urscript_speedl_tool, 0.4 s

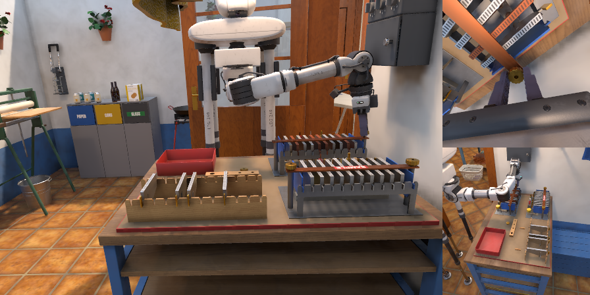R 460 247 942, 16 99 -1, 47 -7 88, 25. Base. Camera 391, -1 29 96, 100 5 0

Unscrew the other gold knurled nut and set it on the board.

speedl(in_tool([0.119, -0.051, -0.099, 0.02, 0.03, 0.62]), a=5)
rq_move(255)
set_base([0.000, 0.000, 0.000])
